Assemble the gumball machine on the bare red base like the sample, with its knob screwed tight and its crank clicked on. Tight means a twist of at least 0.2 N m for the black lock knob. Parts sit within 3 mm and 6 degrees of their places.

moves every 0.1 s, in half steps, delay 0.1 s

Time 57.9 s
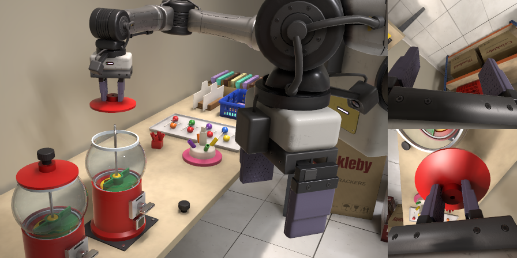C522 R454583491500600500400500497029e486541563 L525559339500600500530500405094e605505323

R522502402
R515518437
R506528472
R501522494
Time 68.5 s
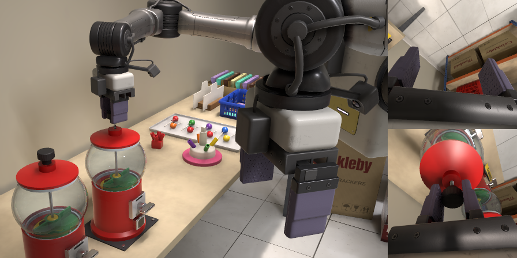C522 R458589473501600500567500425030e481541552 L525559339500600500530500405094e605505323

R501510502
R500510500
R500510500
R500510500
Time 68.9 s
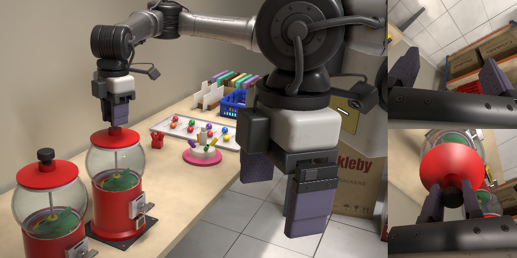C522 R458591473501600500567499425030e481542552 L525559339500600500530500405094e605505323

R500508500
R500506500
hold
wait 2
R500504500500548500500
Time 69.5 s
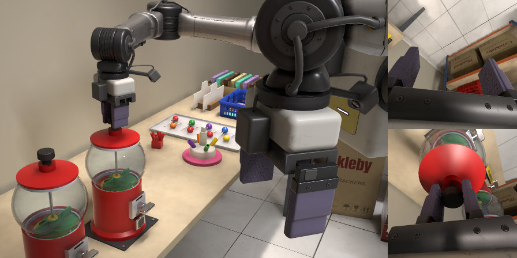C522 R459592474501600500567500425030e481542552 L525559339500600500530500405094e605505323

R500506500500596500500
R500506500500618500500e500498500
R500506500500620500500
R500506500500622500500
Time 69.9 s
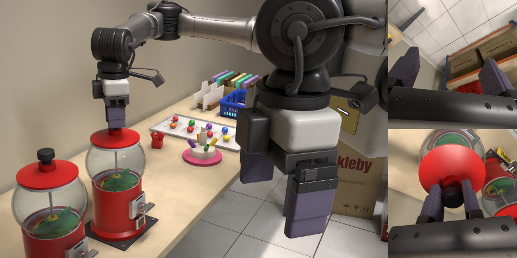C522 R459592473500600500510500401030e481542552 L525559339500600500530500405094e605505323

R500506500500622500500e501494502
R500506500500622500500
R500506500500622500500
R498506501500622500500
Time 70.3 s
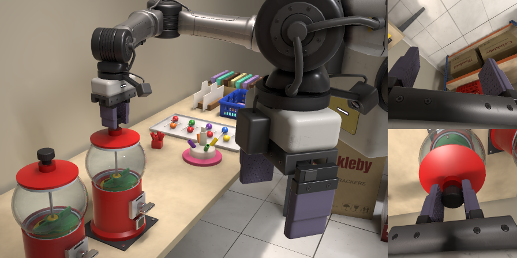C522 R459592473500600499432499427030e481541551 L525559339500600500530500405094e605505323

R499506503500622500500
R499506503500622500500e501494502
R499506503500622500500
R499506503500622500500
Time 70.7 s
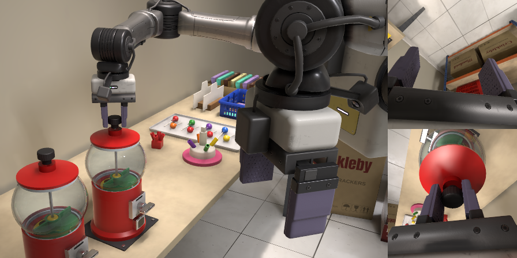C522 R458592473499600499400499504030e481540551 L525559339500600500530500405094e605505323

R501506502500622500500
R502506503500622500500
R502506503500620500500e500498500
R502506503499622498500
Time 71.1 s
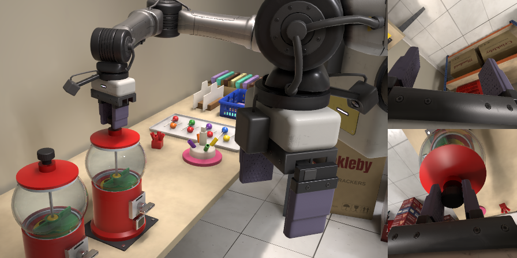C522 R458592473499600500437500578030e481540551 L525559339500600500530500405094e605505323

R502506503499622498500
R502506503500622500500e501494502
R504506502499622498510
R504506502499622498500
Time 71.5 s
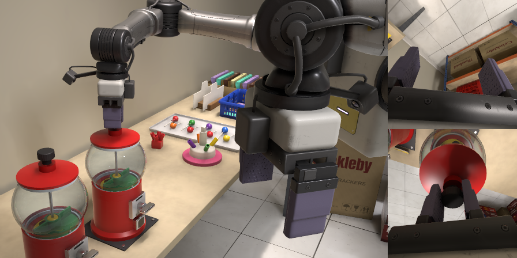C522 R458592473499600500517500599030e481539551 L525559339500600500530500405094e605505323

R503506501499614498500
R503506501500574500500
hold
hold
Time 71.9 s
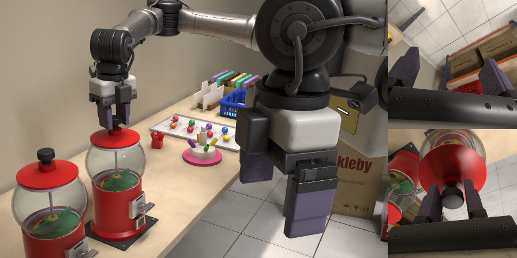C522 R458593474500600501573500569040e481539551 L525559339500600500530500405094e605505323

hold
hold
hold
R500500500500452500500
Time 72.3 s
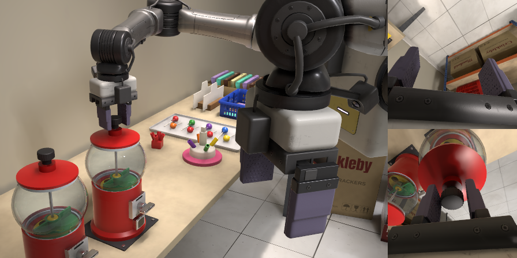C522 R458593473500600501573500568040e481539551 L525559339500600500530500405094e605505323

R500500500500402500500e501496502
R499500498500376500500
R501498497500374500500
R502500499500374500500
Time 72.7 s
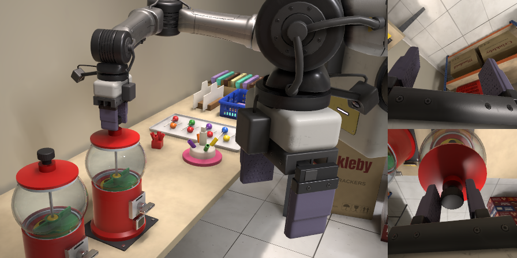C522 R458592473499600500504500600040e481539551 L525559339500600500530500405094e605505323

R502500499500374500500
R500500500500374500500e500500500
R500502500500374500500
R500500500500374500500
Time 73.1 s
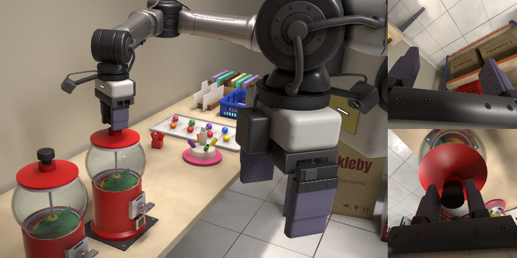C522 R458592473499600500425500566040e481540551 L525559339500600500530500405094e605505323

R502500499500374500500
R502500499500374500500e500500500
R502500499500374500500
R500500500500374500500
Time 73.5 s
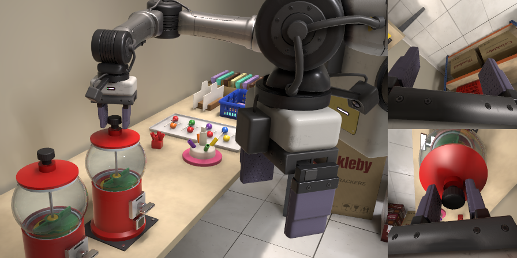C522 R458592473500600500401500483040e481541551 L525559339500600500530500405094e605505323

R501502502500374500500
R501500502500374500500e500502500
R501500502500374500500
R500500500500374500500
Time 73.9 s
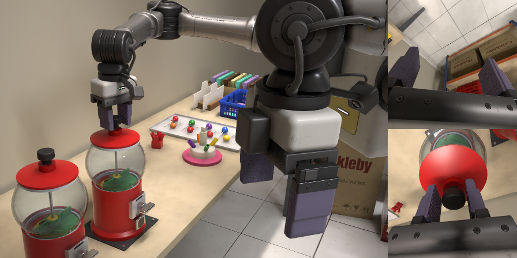C522 R459593473500600500452500413040e481542552 L525559339500600500530500405094e605505323

R499500503500374500500
R501500502500374500500e500500500
R500500500500382500484
R500500500500424500500
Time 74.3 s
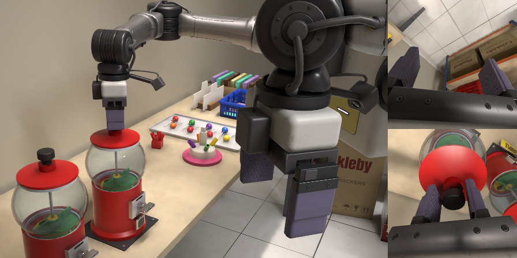C522 R459593473500600500536500407040e481542552 L525559339500600500530500405094e605505323

R500500500500470500500
R500500500
hold
hold
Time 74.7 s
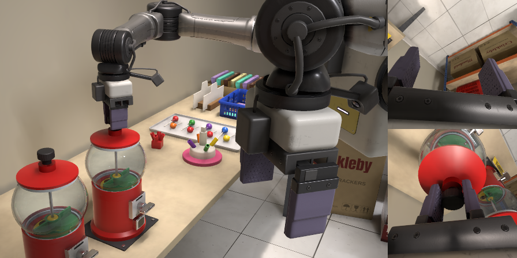C522 R459593474500600500548500412031e481543552 L525559339500600500530500405094e605505323

R500500500500508500500
R500500500500550500493
R499500498500596500504e501492502
R499500498500620500500
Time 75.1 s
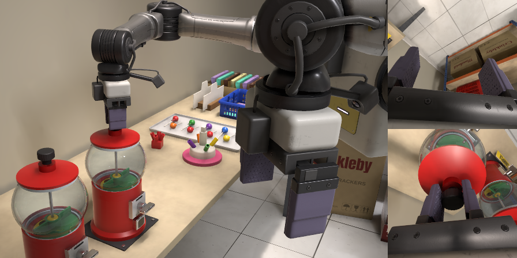C522 R459593473500600500517500401030e481542552 L525559339500600500530500405094e605505323

R500500500500624500500
R498500501500626500500
R498500501500626500500
R498500501500626500500e500496500
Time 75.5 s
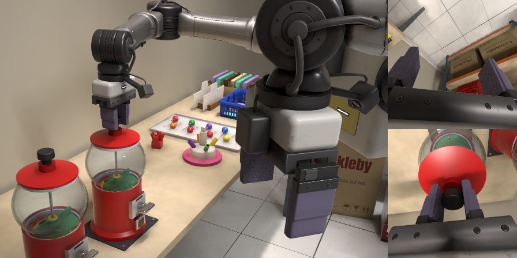C522 R459593473500600499434500425030e481542552 L525559339500600500530500405094e605505323

R498500501500626500500
R499500503500626500500
R499500503500626500500e501492502
R500500504500626500500
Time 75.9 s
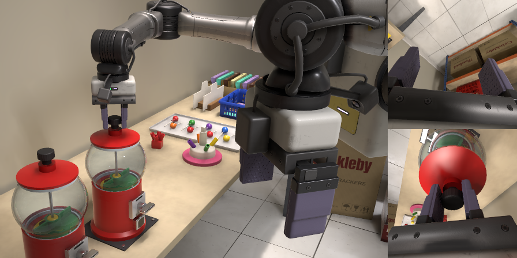C522 R458593473500600499400500504030e481541551 L525559339500600500530500405094e605505323

R500500504500628500500
R502500503500628500500
R502500503500626500500e501494502
R502500503499626498500
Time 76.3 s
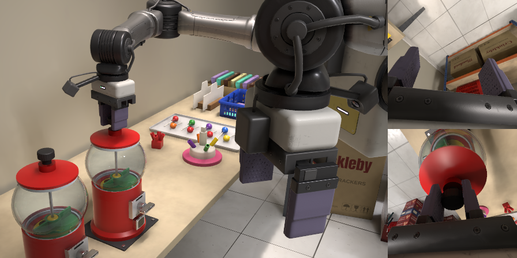C522 R458593473499600500441500581030e481541551 L525559339500600500530500405094e605505323

R505500504499626498500
R504500502499626498500e501494502
R504500502499626498510
R506500501499626498500
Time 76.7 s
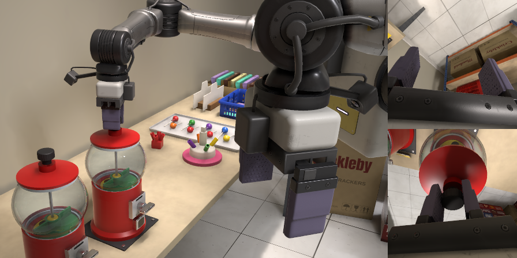C522 R458593473499600500526500597030e481539551 L525559339500600500530500405094e605505323

R506500501499618498500
R503500501499576498500
R498500501500530500500
hold
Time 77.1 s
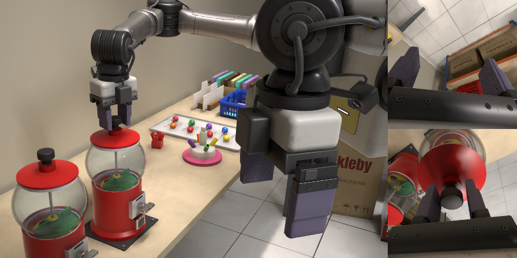C522 R458593474500600500573500568040e481540551 L525559339500600500530500405094e605505323

R500500500500500500500
hold
hold
R500500500500454500500e501494502
R499500498500410500500
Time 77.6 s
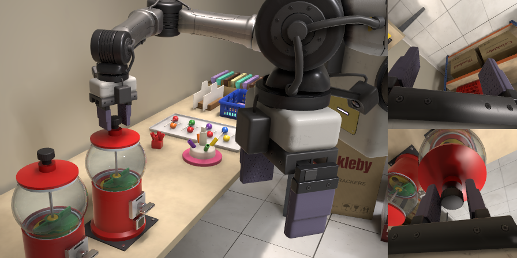C522 R458593474500600500566500575040e481539551 L525559339500600500530500405094e605505323

R499500498500388500500
R500502500500386500500
R502500499500386500500
R502500499500384500500e500500500
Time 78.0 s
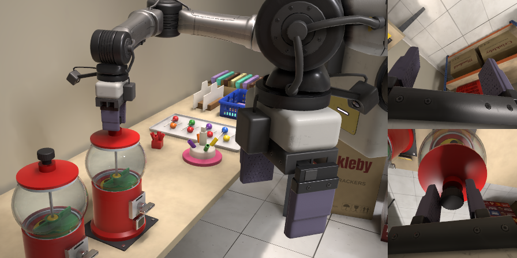C522 R458593473500600500492500600040e481540551 L525559339500600500530500405094e605505323

R501500497500384500500
R500500500500386500500
R502500499500386500500
R502500499500386500500e500500500
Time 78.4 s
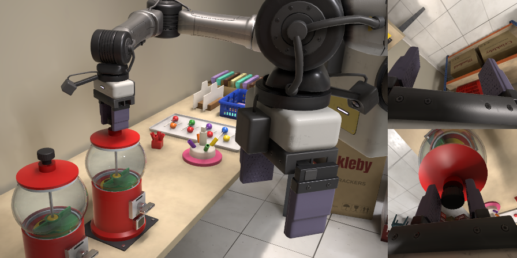C522 R458593473500600500422500563040e481541551 L525559339500600500530500405094e605505323

R502500499500384500500
R500500500500384500500
R501502502500386500500
R501500502500386500500e501500502
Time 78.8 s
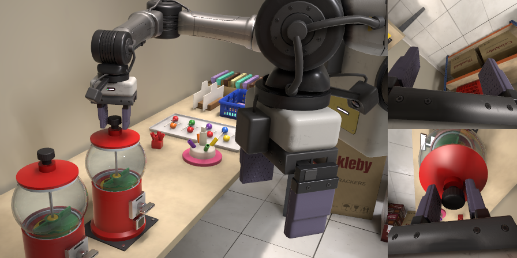C522 R459593473500600500401500486040e481542551 L525559339500600500530500405094e605505323

R501498502500386500500
R500498500500386500500
R500500500500386500500
R500502500500386500500e500500500
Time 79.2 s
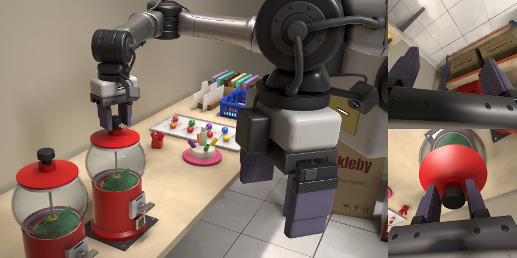C522 R459593473500600500442500418040e481542552 L525559339500600500530500405094e605505323

R501500502500384500500
R499500503500384500500
R499500503500386500500
R500500500500394500484
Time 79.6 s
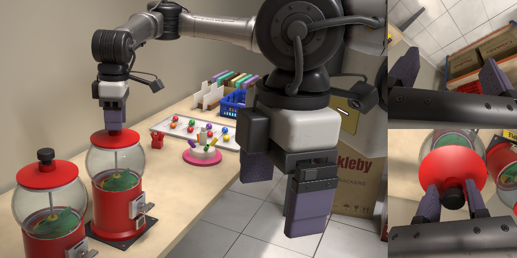C522 R459593474500600500520500402040e481543552 L525559339500600500530500405094e605505323

R500500500500432500500
R500500500500472500500
R500500500
hold
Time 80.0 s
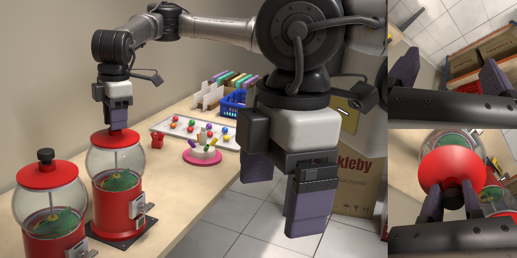C522 R459593473500600500549500413030e481543552 L525559339500600500530500405094e605505323

hold
R500500500500508500493e500494500
R500500500500550500504e500492500
R500500500500596500500
R500500500500620500500
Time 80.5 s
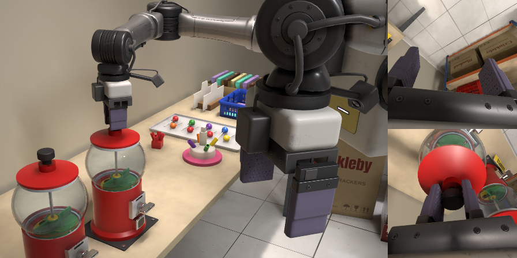C522 R459593473500600500528500404030e481542552 L525559339500600500530500405094e605505323

R500500500500624500500e501494502
R500500500500626500500
R500500500500626500500
R498500501500628500500
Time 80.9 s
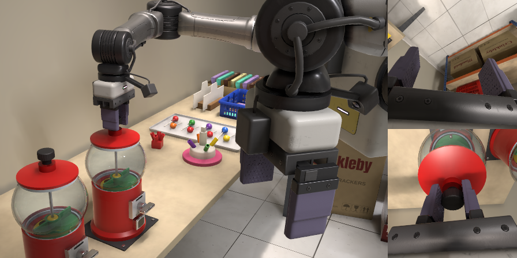C522 R459593473500600500444500417030e481542552 L525559339500600500530500405094e605505323

R499500503499626498500e501494502
R499500503500626500500
R499500503500626500500
R499500503500626500500
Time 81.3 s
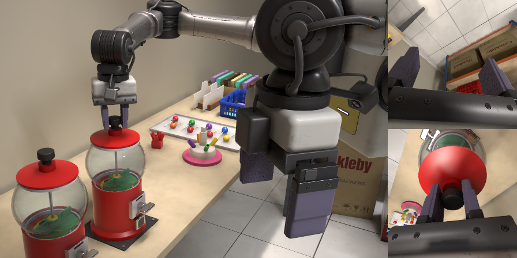C522 R458593473500600499400499492030e481541551 L525559339500600500530500405094e605505323

R499500503500626500500
R502500503500628500500e501492502
R502500503500622500500
R502500503500592500500
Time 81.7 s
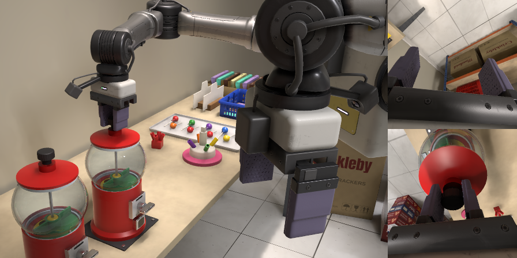C522 R458593473499600500432500573030e481540551 L525559339500600500530500405094e605505323

R504500502499562498500
R504500502499546498500
R504500502499542498500
R504500502499542498500
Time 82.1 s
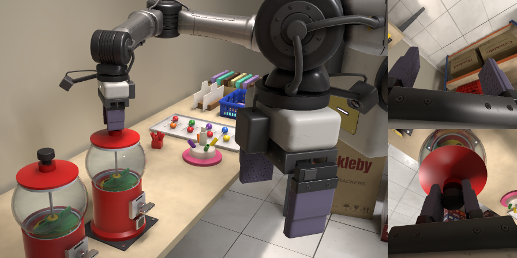C522 R458593473499600500470500596030e481541551 L525559339500600500530500405094e605505323

R504500502499548498500
R504500502499574498500e501494502
R504500502499604498510
R504500502499622498500
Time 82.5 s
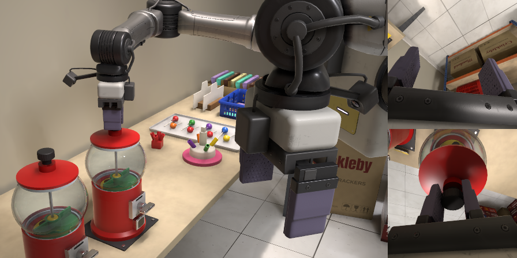C522 R458593473499600500515500599030e481540551 L525559339500600500530500405094e605505323

R504500502499618498500e501496502
R503500501499576498500
R502500499500532500500
R500500500500506500500
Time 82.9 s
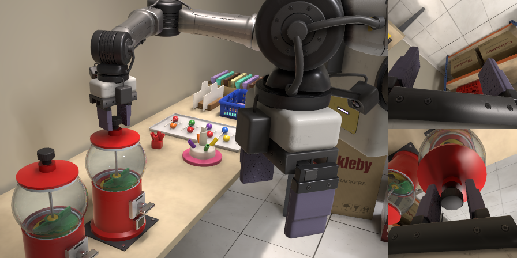C522 R458593474500600501573500569040e481539551 L525559339500600500530500405094e605505323

hold
hold
hold
R499500498500450500500
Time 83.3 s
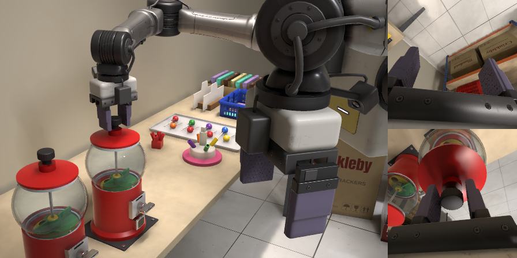C522 R458593474500600501573500568040e481539551 L525559339500600500530500405094e605505323

R499500498500400500500
R499500498500376500500e500500500
R500500500500374500500
R502500499500374500500
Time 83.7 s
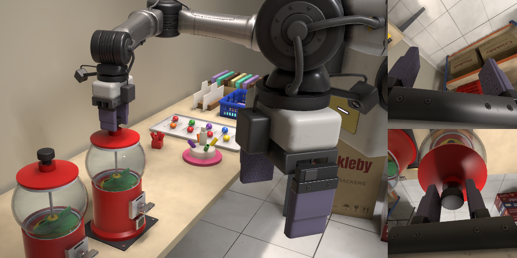C522 R458593473500600500515500599040e481540551 L525559339500600500530500405094e605505323

R502500499500374500500
R501500497500374500500
R500500500500374500500e500502500
R500500500500374500500
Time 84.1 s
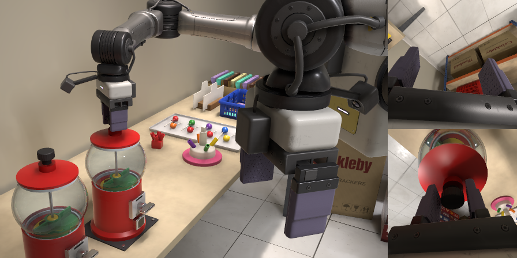C522 R458593473500600500433500574040e481541551 L525559339500600500530500405094e605505323

R502500499500374500500
R502500499500374500500e500502500
R502500499500374500500
R501500502500374500500
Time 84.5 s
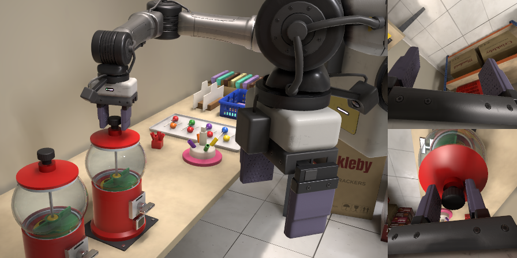C522 R458593473500600500400500494040e481542551 L525559339500600500530500405094e605505323

R501500502500374500500e500502500
R501500502500374500500
R501500502500372500500
R501500502500374500500e500502500
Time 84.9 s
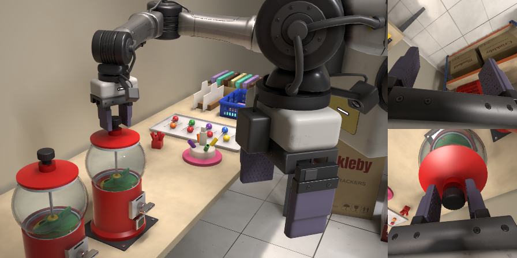C522 R459593473500600500442500418040e481542552 L525559339500600500530500405094e605505323

R500500500500374500500
R498500501500374500500
R498500501500382500484
R500500500500424500500e500498500
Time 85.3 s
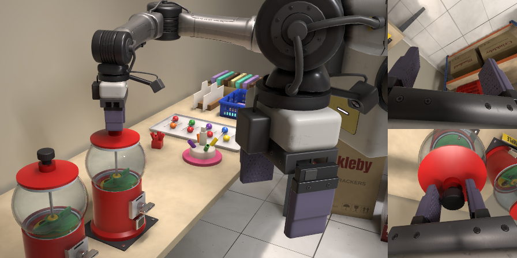C522 R459593473500600500528500404040e481543552 L525559339500600500530500405094e605505323

R500500500500470500500
hold
hold
R500500500500500500500
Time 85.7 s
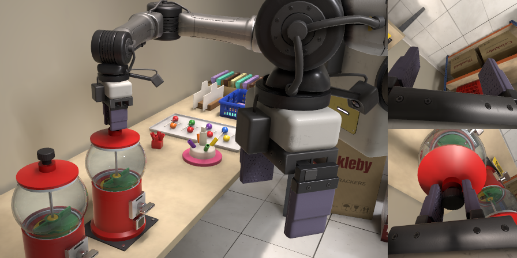C522 R459593473500600500549500413031e481543552 L525559339500600500530500405094e605505323

R500500500500508500500
R500500500500550500493
R500500500500594500504
R500500500500620500500e501492502
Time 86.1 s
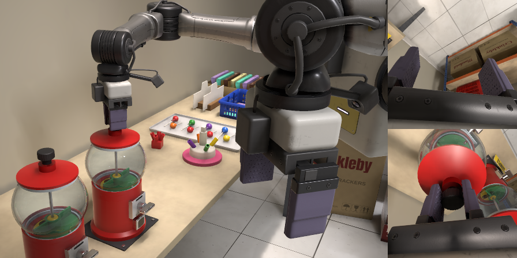C522 R459593473500600500528500404030e481543552 L525559339500600500530500405094e605505323

R500500500500626500500
R500500500500626500500
R500500500500626500500
R500500500500626500500
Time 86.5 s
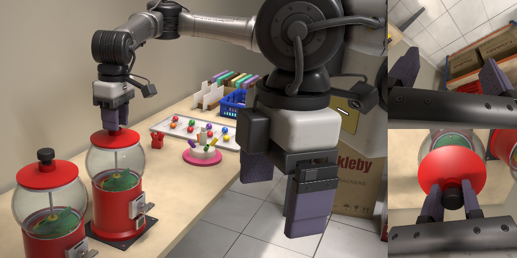C522 R459593473500600500444500417030e481542552 L525559339500600500530500405094e605505323

R500500500499626498500e501492502
R501500502499626498500
R501500502500626500500
R501502502502626499500
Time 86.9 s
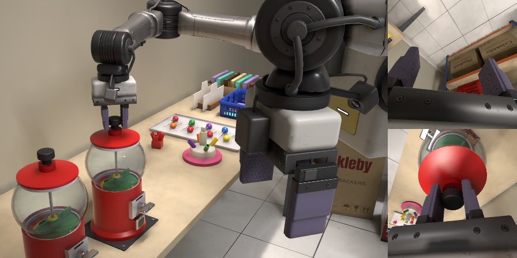C522 R458593473500600499400499492030e481541551 L525559339500600500530500405094e605505323

R501502502500626500500
R501502502500626500500e500496500
R502502503500626500500
R502502503499628498500
